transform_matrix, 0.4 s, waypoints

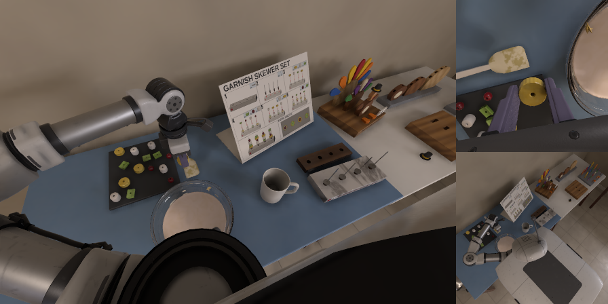R 608 -28 136, 0 1 -100, -100 5 0, 34. Base. Head -22 52. Camera 240 -28 605, 57 -23 -79, -38 -93 0
matrix: -0.046 -0.999 -0.001 0.608 -0.999 0.046 0.012 -0.028 -0.012 0.001 -1.000 0.136; gripper: 0.034
base: 0.000 0.000 0.000
head: -0.385 0.908

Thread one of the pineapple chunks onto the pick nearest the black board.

matrix: -0.046 -0.999 -0.002 0.550 -0.999 0.046 0.008 -0.137 -0.008 0.002 -1.000 0.150; gripper: 0.032
